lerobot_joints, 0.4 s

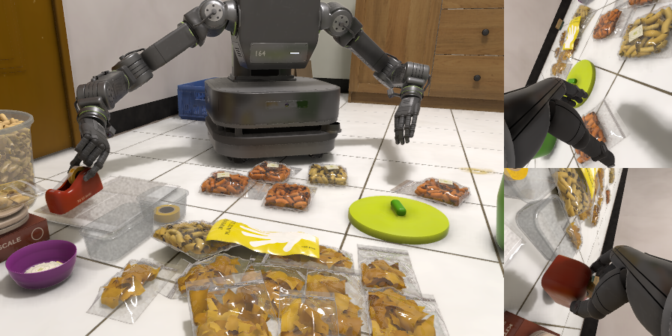R joints 18 57 -13 71 65 -32 -68, 582 -561 146, 45 -55 -70, 78 63 0, 29, tips 13 12 104, 13 69 105, 6 38 53, -9 36 47, -18 35 43. L joints -16 52 6 122 62 -60 -36, 408 310 131, 18 14 -97, -62 79 -1, 81, tips 13 10 103, 18 -89 104, 3 -90 105, -10 -90 102, -24 -88 86. Torso joints 5. Camera 1429 -384 428, -92 21 -32, 22 98 0
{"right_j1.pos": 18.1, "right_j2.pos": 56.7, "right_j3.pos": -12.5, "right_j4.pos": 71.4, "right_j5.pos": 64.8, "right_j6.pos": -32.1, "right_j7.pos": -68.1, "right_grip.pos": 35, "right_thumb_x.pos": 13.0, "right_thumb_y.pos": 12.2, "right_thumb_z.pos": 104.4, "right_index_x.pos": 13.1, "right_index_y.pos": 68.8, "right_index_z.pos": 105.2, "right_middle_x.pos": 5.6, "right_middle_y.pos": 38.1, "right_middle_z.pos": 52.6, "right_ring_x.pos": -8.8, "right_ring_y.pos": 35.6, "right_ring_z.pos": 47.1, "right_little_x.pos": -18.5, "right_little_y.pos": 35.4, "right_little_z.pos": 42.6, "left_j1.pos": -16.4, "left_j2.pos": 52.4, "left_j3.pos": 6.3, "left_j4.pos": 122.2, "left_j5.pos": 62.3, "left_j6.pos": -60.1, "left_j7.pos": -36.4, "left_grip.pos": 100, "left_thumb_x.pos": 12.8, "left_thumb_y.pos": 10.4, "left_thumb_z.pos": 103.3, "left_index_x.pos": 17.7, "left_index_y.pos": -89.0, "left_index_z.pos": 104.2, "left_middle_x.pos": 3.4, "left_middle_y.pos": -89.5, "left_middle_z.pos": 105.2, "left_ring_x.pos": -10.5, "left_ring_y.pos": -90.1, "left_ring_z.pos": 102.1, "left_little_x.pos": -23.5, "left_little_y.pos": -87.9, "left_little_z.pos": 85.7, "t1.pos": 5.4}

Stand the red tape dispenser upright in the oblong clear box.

{"right_j1.pos": 28.1, "right_j2.pos": 50.8, "right_j3.pos": -18.1, "right_j4.pos": 74.3, "right_j5.pos": 57.9, "right_j6.pos": -42.0, "right_j7.pos": -60.5, "right_grip.pos": 17, "right_thumb_x.pos": 14.6, "right_thumb_y.pos": 38.1, "right_thumb_z.pos": 98.2, "right_index_x.pos": 15.4, "right_index_y.pos": 42.1, "right_index_z.pos": 99.1, "right_middle_x.pos": 5.6, "right_middle_y.pos": 37.6, "right_middle_z.pos": 53.0, "right_ring_x.pos": -9.0, "right_ring_y.pos": 35.8, "right_ring_z.pos": 47.2, "right_little_x.pos": -18.2, "right_little_y.pos": 35.5, "right_little_z.pos": 42.6, "left_j1.pos": -16.4, "left_j2.pos": 52.4, "left_j3.pos": 6.3, "left_j4.pos": 122.2, "left_j5.pos": 62.3, "left_j6.pos": -60.1, "left_j7.pos": -36.4, "left_grip.pos": 100, "left_thumb_x.pos": 12.8, "left_thumb_y.pos": 10.4, "left_thumb_z.pos": 103.3, "left_index_x.pos": 17.7, "left_index_y.pos": -89.0, "left_index_z.pos": 104.2, "left_middle_x.pos": 3.4, "left_middle_y.pos": -89.5, "left_middle_z.pos": 105.2, "left_ring_x.pos": -10.5, "left_ring_y.pos": -90.1, "left_ring_z.pos": 102.1, "left_little_x.pos": -23.5, "left_little_y.pos": -87.9, "left_little_z.pos": 85.7, "t1.pos": 5.4}
